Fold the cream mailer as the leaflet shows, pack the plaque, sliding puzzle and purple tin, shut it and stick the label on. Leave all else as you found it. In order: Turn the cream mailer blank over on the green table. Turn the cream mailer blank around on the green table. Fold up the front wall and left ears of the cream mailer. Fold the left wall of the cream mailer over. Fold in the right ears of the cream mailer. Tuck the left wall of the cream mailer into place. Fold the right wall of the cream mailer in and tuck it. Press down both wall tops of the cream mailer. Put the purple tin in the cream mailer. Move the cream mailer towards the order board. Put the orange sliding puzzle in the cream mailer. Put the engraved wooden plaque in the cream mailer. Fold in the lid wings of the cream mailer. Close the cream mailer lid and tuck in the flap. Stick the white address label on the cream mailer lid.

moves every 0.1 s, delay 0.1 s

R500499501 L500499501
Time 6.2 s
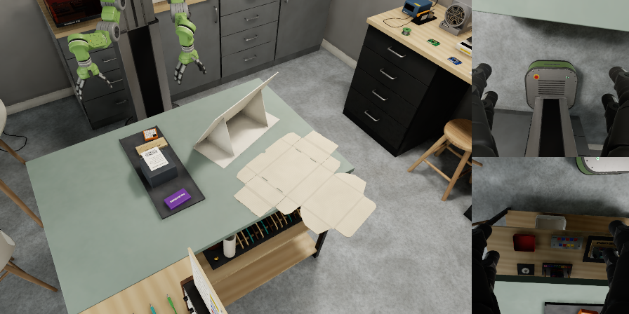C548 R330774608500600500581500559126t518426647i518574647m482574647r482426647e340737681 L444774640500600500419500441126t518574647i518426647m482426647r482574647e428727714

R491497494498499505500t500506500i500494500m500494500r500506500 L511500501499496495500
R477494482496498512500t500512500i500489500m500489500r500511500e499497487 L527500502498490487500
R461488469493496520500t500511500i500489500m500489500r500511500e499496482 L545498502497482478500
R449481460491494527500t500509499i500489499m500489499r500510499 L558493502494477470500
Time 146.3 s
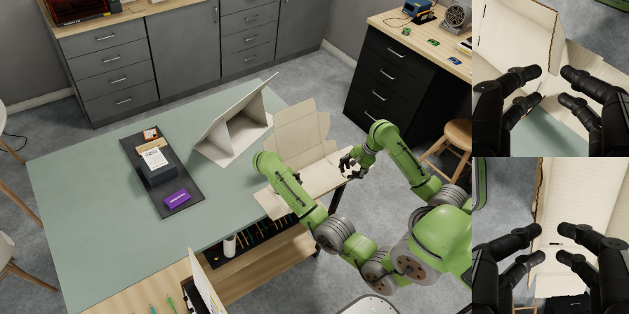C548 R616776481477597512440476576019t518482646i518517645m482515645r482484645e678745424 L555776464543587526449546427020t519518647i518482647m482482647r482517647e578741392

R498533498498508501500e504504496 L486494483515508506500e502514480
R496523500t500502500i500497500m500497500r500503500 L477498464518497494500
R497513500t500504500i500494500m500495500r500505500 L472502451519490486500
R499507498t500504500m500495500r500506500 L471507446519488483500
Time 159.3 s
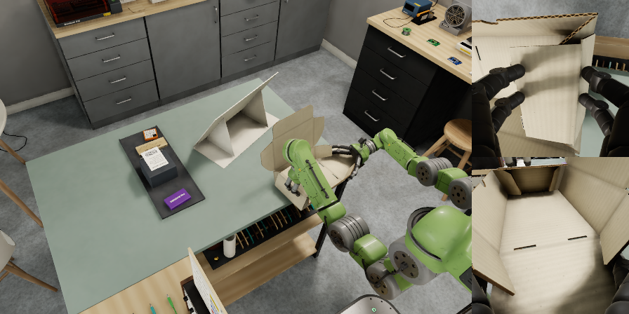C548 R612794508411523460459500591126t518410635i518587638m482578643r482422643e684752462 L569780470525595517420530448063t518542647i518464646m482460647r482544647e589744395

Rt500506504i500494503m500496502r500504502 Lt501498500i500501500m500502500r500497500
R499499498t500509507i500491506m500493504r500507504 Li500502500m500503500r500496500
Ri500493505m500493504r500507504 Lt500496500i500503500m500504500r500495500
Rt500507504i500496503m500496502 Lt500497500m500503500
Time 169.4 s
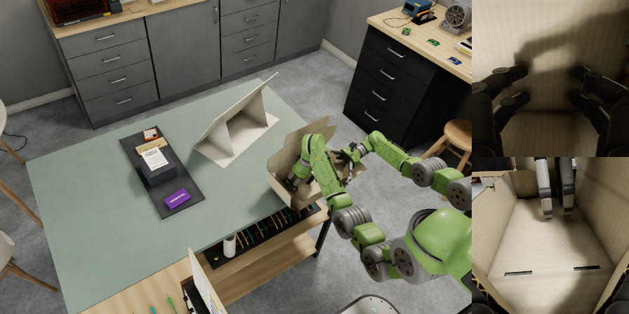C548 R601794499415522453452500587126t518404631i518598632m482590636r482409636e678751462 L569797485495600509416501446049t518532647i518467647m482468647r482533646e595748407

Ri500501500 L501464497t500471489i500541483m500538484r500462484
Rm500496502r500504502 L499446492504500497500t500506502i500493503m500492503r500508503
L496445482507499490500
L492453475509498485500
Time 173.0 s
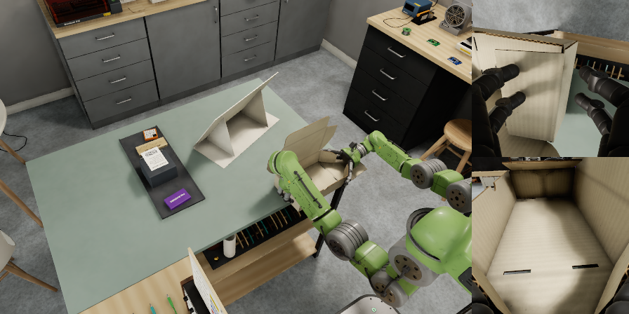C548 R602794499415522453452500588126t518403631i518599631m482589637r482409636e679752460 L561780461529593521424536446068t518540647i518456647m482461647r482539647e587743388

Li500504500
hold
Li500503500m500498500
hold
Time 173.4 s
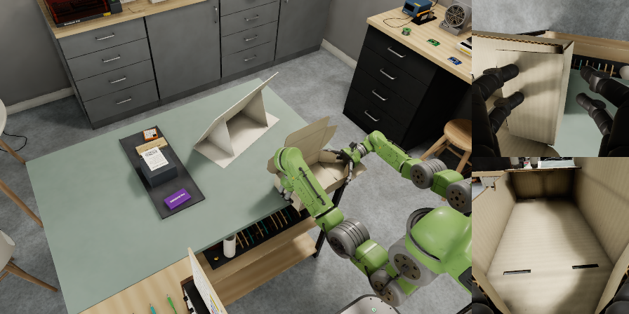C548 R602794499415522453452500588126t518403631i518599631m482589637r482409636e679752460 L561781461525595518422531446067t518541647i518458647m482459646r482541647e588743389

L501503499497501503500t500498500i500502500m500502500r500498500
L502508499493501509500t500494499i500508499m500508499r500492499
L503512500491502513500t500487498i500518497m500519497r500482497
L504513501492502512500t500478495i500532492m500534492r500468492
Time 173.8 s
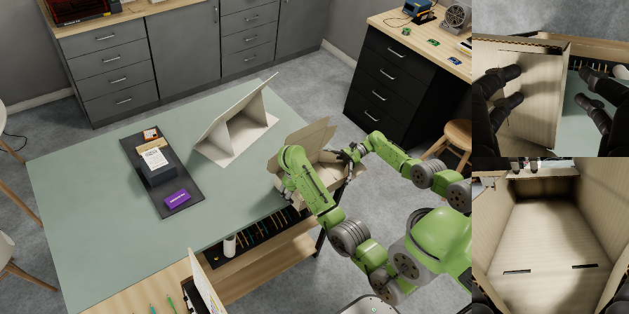C548 R602794499415522453452500588126t518403631i518599631m482589637r482409636e679752460 L561783462518598512419522445060t518537646i518461646m482461646r482536646e589743390

Rr500504502 L503512501494502509500t500480495i500528493m500530492r500473492
Rt500505503i500494503m500491504r500508504 L503513500495501507500t500507502i500492503m500492503r500509503
L503513501496501506500t500512504m500483505
L503514501496500505500t500514504i500478506m500479506r500516505
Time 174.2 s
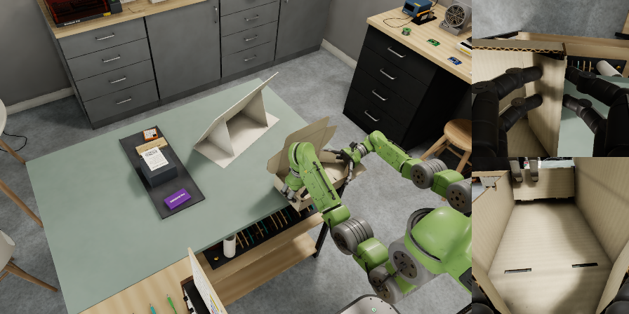C548 R602794499415522453452500588126t518406632i518596633m482588637r482411637e679752460 L562788462505600503416506445032t518526645i518478644m482478644r482525645e592745393

Ri500499501m500490505r500508504 L501510500497500504500t500500501i500491503m500491503r500503501
L501508499t500496500r500497500
Rr500509504 L499507497500500501500t500494499i500500499m500500499r500494499
L498506497t500495499i500502498m500502498r500494499
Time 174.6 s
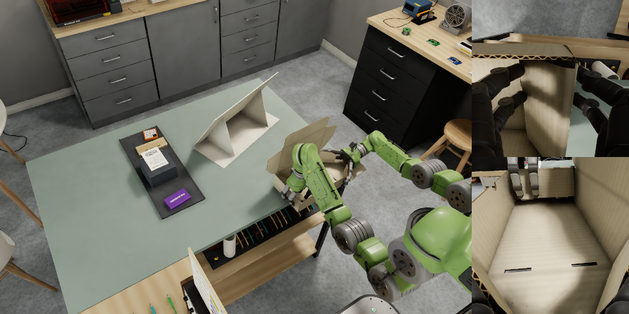C548 R602794499415522453452500588126t518408633i518594634m482588638r482411637e679752460 L562792462501600500416500446051t518530647i518463648m482463648r482532647e594748394

L497505497t500495500r500494500
Rm500491505r500508505 L497504497r500495500
L497503497t500496500r500495500
Rm500490505 L497503497t500495500m500501500r500494500
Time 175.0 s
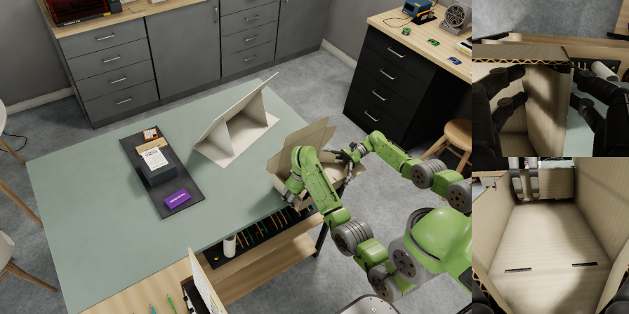C548 R602794499415522453452500588126t518408633i518594634m482588638r482412637e679752460 L561794461500600500416500445045t518525647i518464646m482464646r482525647e594749393

L498503497t500495499i500509499m500509499r500491498
Rr500509504 L498503497
L498503496t500495499i500511499m500511499r500493498
L497502497t500495499i500510499m500510499r500494498
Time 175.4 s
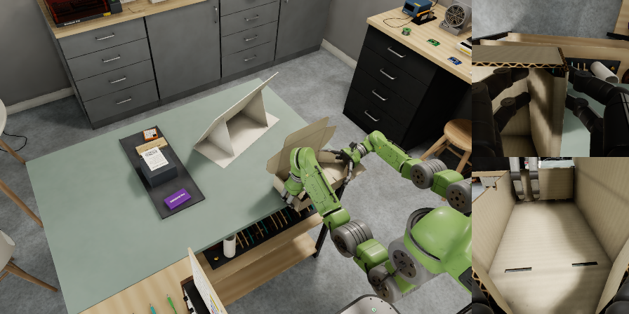C548 R602794499415522453452500588126t518408634i518594634m482588638r482412637e679752460 L560795461500600500416501445034t518520646i518469646m482469646r482518645e593750393

L498501497t500494498i500510498m500510498r500493498
L499500498t500494499i500511498m500511498r500492498
L500501498t500494498i500512497m500512497r500491497
Lt500494498i500512497m500512497r500490497
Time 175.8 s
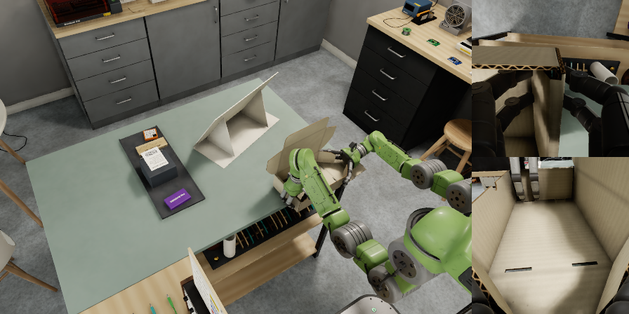C548 R601794499414522453452500588126t518408634i518594634m482588638r482413637e679752460 L560796460500600500416500445024t518514645i518474646m482474646r482514645e593750392

Ri500495503m500491504r500506503 Lt500494498i500513497m500512497r500488496
Lt500493497i500514496m500514496r500487495
R501499499501500499500 L500501499t500492497i500515496m500515496r500486495
Ri500498501r500507504 Lt500491497i500516495m500516495r500485494
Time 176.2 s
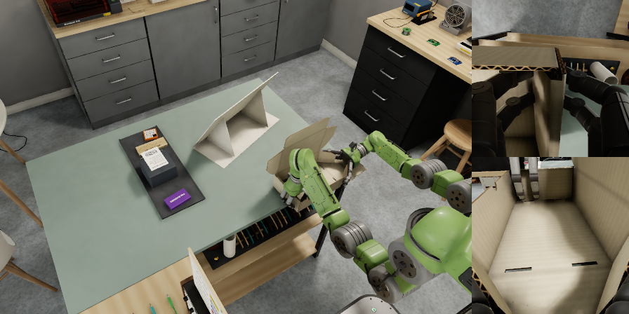C548 R602794499414522453452500588126t518408634i518591636m482587638r482412637e679752460 L560796460500600500416500445023t518514645i518475646m482475646r482514645e593750392

Lt500491496i500517494m500517494r500484493
Ri500498502 Lt500490496i500518494m500518494r500483493
Ri500497502 Lt500489495i500519494m500519494r500482492
Lr500482491
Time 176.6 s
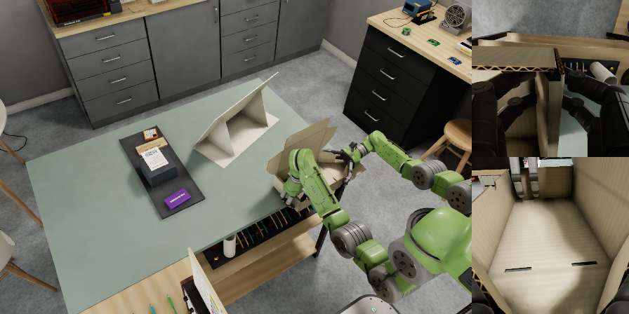C548 R602794499414523454452500588126t518408634i518591636m482587638r482412637e679753459 L559796460500600500416500445017t518512644i518479644m482479645r482512644e593750392

Ri500496502 Lt500490495i500516494m500516494r500482491
Lt500490495r500482491
Li500512495m500512495r500483492
Ri500498501 Lt500487495i500515494m500515494r500479490
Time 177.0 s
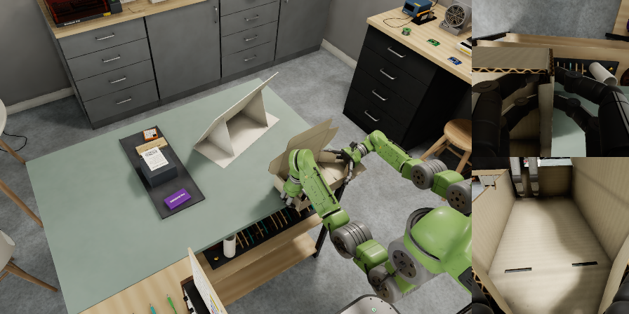C548 R602794500415523453452500588126t518408634i518590637m482587638r482412637e679752460 L559797460500600500416500445005t518507642i518486643m482487643r482507642e593751392

Li500517494m500516494r500478490
L501498500502500497500t500487495i500518493m500518493r500477489
L501498500505500494500t500486493i500520491m500520491r500477487
L501499499506500492500t500485492i500521490m500521490r500475486e494503497
L501499499506500492500t500485491i500523488m500523488r500475484
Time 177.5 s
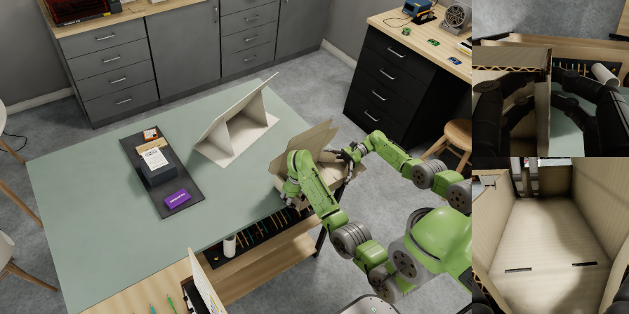C548 R602794500415523453452500588126t518408634i518590636m482587638r482412637e679752460 L559797460504600502417504445004t518506643i518486644m482486644r482506643e592751391

L501499499506500492500t500485491i500524488m500524488r500474484
Rr500507503 L501499499506501492500t500484490i500526486m500525486r500474483
L501499500506501492500i500527485m500527485r500473482
L501499500505500493500
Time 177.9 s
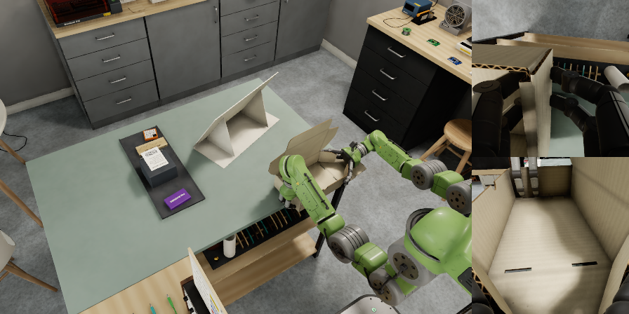C548 R602794499415523453452500588126t518408634i518590636m482587638r482412637e679753460 L559797459515598510418517446003t518505642i518485644m482486644r482505642e590752389

Rr500506504 L501499500504500495500
hold
Li500529484m500528484r500473483
Rr500507504
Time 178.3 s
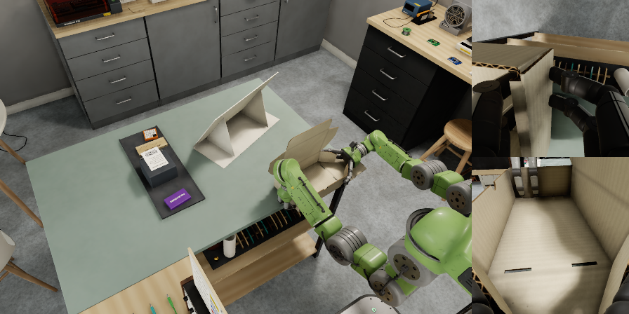C548 R602794499415523453452500588126t518408634i518589636m482587638r482412637e679753460 L559797459521597514419525447003t518504642i518485644m482485644r482504642e589752388

Ri500499501m500494503r500506503
R498500496500501500500m500498501r500502501
R499500496500503500500t500499500i500501500m500501500r500499500
R503501499500503501500t500498499i500501499m500501499r500499499
R508500503500503501500t500500499r500501500
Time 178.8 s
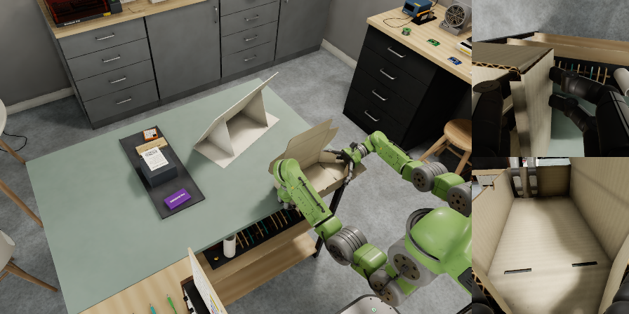C548 R602794499414523455454500589126t518407633i518590636m482588637r482410636e679754458 L559797459521597514419525447003t518504642i518485644m482485644r482504642e589752388

R516500510500504500500t500500499r500500499
R525499516500504500500t500498499i500502499m500502499r500498499 Lt500486492i500529483m500529483r500474484
R534496523500505500500t500494496i500511493m500513493r500488493
R539493526500505500500t500494495i500511493m500513492r500488493
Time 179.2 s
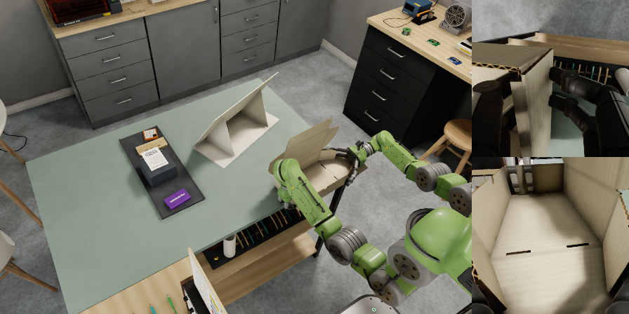C548 R610794504411523460459500591126t518405632i518592635m482589637r482409635e683755458 L559797460521597514419526447003t518504642i518485644m482485644r482504642e589752388

R539485525500506500500t500495496m500510493
R536476521500506500500
R532464509500506500500m500503498
R528459497500505500500
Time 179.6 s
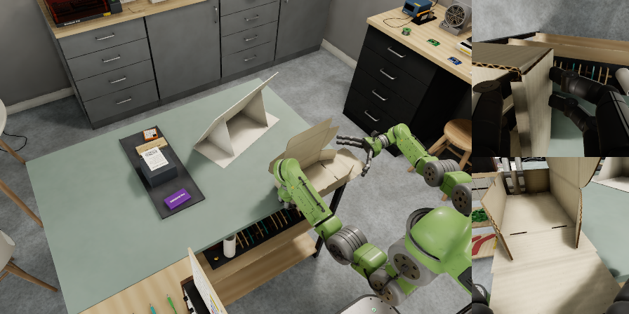C548 R626787515408523468467500594126t518400627i518601630m482599631r482400630e691752461 L559797460521597514419526447003t518504642i518485644m482485644r482504642e589752388

R517471492
hold
hold
R499500500
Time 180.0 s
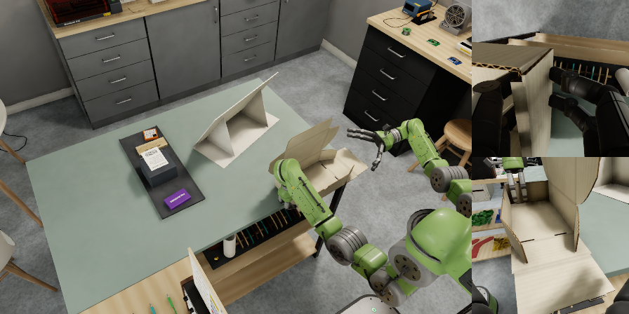C548 R632777513407523471470500595126t518399627i518601629m482603628r482400630e695753455 L559797459521597514419526447003t518504642i518485644m482485644r482504642e589752388

hold
Rt500503503i500497502m500496503r500502502
Rt500511511i500489509m500487510r500511509 Lt500486493i500530482r500475485
Rt500520516i500479514m500478515r500521514
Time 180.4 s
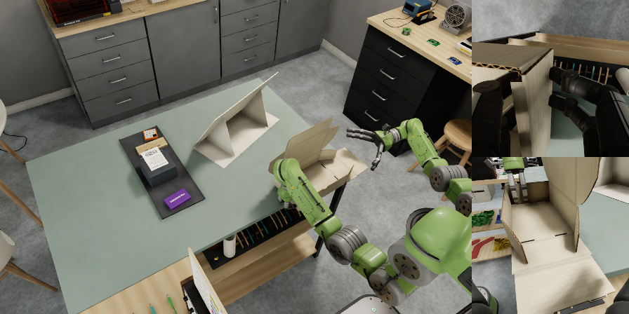C548 R632777513407522471470500595126t518401629i518600630m482601630r482400630e695753455 L559797460521597514419526447003t518504642i518485644m482485644r482504642e589752388

Rt500523515i500477514m500476514r500524514
Ri500482510m500482510
hold
Rt500503502
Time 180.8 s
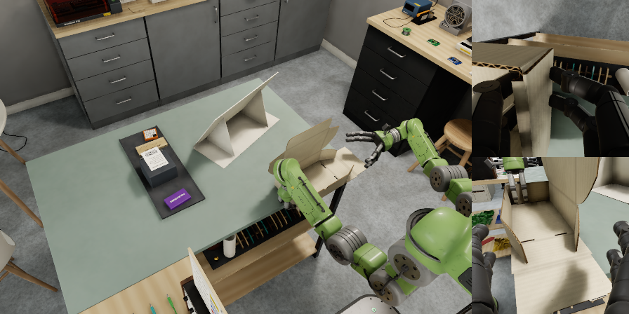C548 R632777513407522471470500595126t518425645i518576645m482576645r482424645e695753455 L559797460521597514419526447003t518504642i518485644m482485644r482504642e589752388

Rr500501501
R500498498501500500500t500503500i500497500m500497500r500505501
R498495496506496500500t500505500i500495500m500495500r500506501
R496491494512491501500m500495500
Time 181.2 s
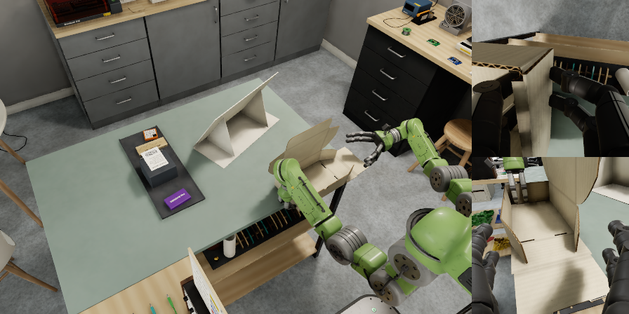C548 R632777513407523471470499595126t518428647i518572647m482572647r482428647e695753455 L559797460521597514419526447003t518504642i518485644m482485644r482504642e589752388

R495488493515489502500t500504500i500496500m500495500r500504500
R495488493516488502500t500503500i500496500m500496500r500504500
R496488493516488501500t500503500i500496500m500496500r500504500
R496487493515488501500t500503500i500496500m500496500r500504500
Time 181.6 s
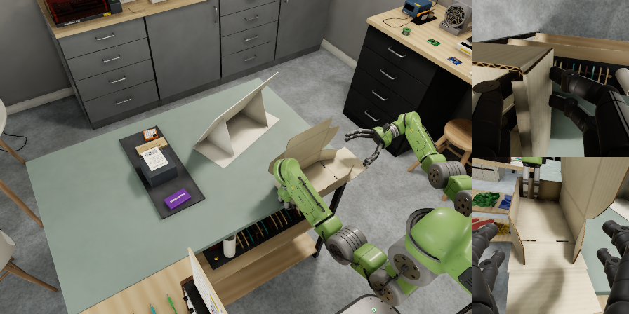C548 R630773511412529462455478587117t518433647i518566647m482566647r482434647e693750457 L559797460521597514419526447003t518504642i518485644m482485644r482504642e589752388

R495488492515489501500t500503500i500496500m500496500r500504500
R495488492516489501500t500503500i500496500m500496500
R495488492515489502500t500503500i500496500m500496500r500503500
R495487493515488502500t500503500i500496500m500496500r500503500 Lt500487493m500530482
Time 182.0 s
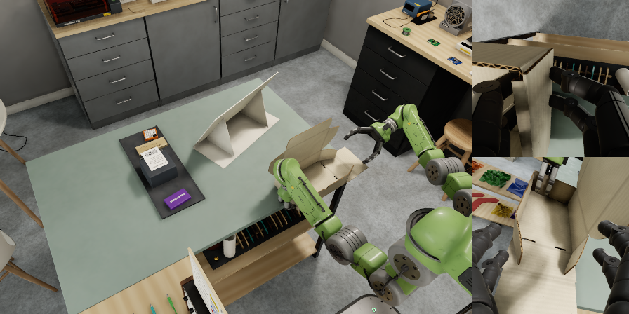C548 R628769508419537455443460571108t518437647i518561647m482561647r482439647e690747459 L559797460521597514419526447003t518504642i518485644m482485644r482504642e589752388

R494489492515488501500t500503500i500496500m500496500r500503500
R491490492515489501500t500503500i500496500m500496500r500503500
R488492492515489501500t500503500i500496500m500496500r500503500
R486493491515488501500t500503500i500496500m500496500r500504500
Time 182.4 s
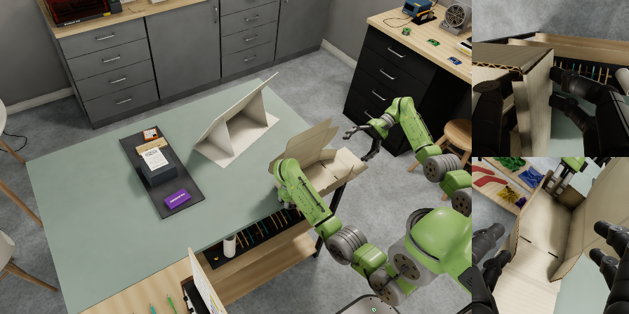C548 R625765505426546452433445551099t518441647i518557647m482556647r482442647e687744460 L559797460521597514419526447003t518504642i518485644m482485644r482504642e589752388

R484495490516488502500t500503500i500496500m500496500
R482496490516489502500t500503500i500496500m500496500r500504500
R482497490515489501500t500503500i500496500m500496500r500504500
R482496490515489501500t500504500i500496500m500496500
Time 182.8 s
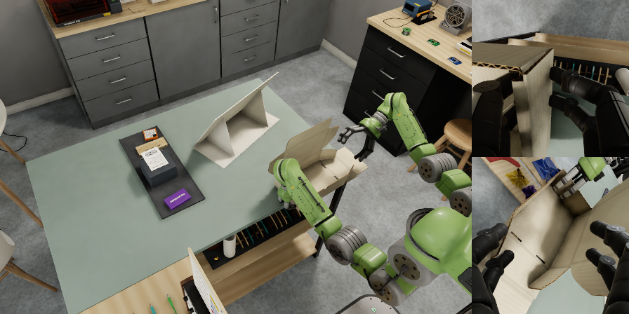C548 R618763502433556451428436525091t518445647i518552647m482552647r482446647e682743459 L559797460521597514419526447003t518504642i518485644m482485644r482504642e589752388

R482496490515489501500t500504500i500496500m500495500r500504500
R481496490515489502500t500504500i500496500m500495500r500504500
R481496490515489502500t500503500i500496500m500495500r500504500 Li500530481r500476486
R481497490515489501500t500503500i500496500m500495500r500504500
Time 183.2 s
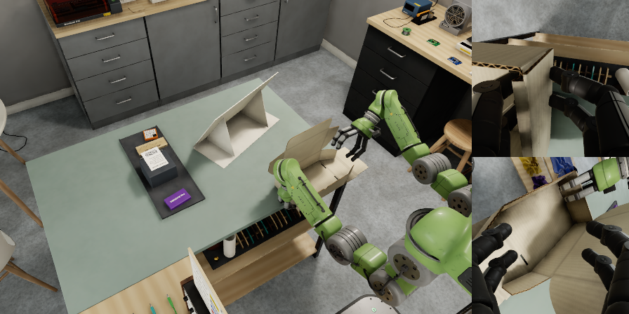C548 R610762498440566454427432499082t518450647i518548647m482546647r482451647e676743458 L559797460521597514419526447003t518504642i518485644m482485644r482504642e589752388

R480498490514490501500t500503500i500495500m500495500r500504500
R477499490513491501500t500504500i500495500m500495500r500504500
R475502489511493500500t500504500i500495500m500495500r500504500
R475503489509494500500i500495500m500495500r500504500 L501498500
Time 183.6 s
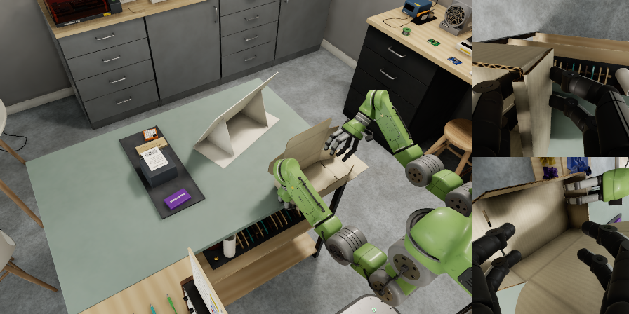C548 R600762495446574460429434475073t518454647i518542647m482541647r482455647e670743457 L559797460521597514419526447003t518504642i518485644m482485644r482504642e589752388

R484502492t500504500i500495500m500495500r500505500
R494499496502499500500t500504500i500495500m500495500r500505500 L501498500500499500500
Rt500504500i500495500m500495500r500505500 L501499499
Rt500505500i500495500m500495500r500505500
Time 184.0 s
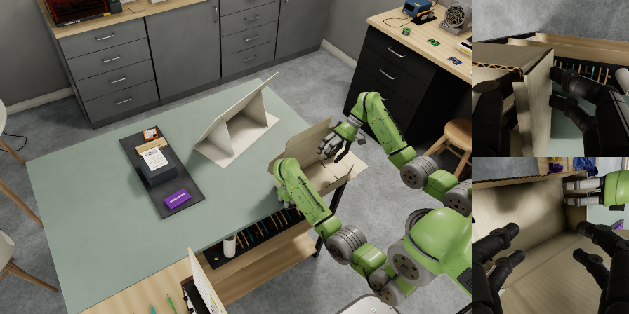C548 R594763493448577462430436468063t518458647i518537647m482535647r482460647e665744455 L559797460521597514419525446003t518504642i518485644m482485644r482504642e589752388

Rt500505500i500495500m500495500r500505500
Rt500505500i500495500m500495500r500505500
R502499499t500505500i500495500m500495500r500505500
R503499498t500505500i500494500m500494500r500505500
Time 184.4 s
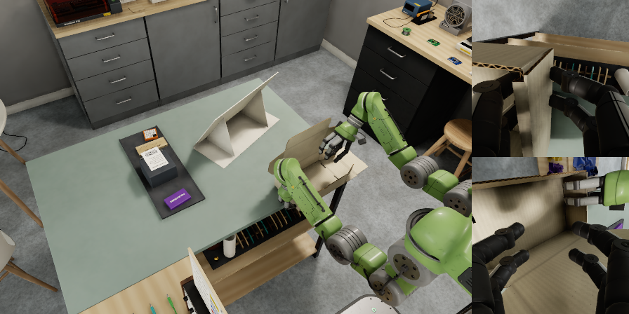C548 R595763493448576462430436468051t518464647i518531647m482530647r482466647e665744455 L559797460521597514420525446003t518504642i518485644m482485644r482504642e589752388

Rt500505500i500494500m500494500r500506500 L501498500
Rt500506500i500494500m500494500r500506500
Rt500506500i500494500m500494500r500506500
R501499499t500506500i500494500m500494500r500506500
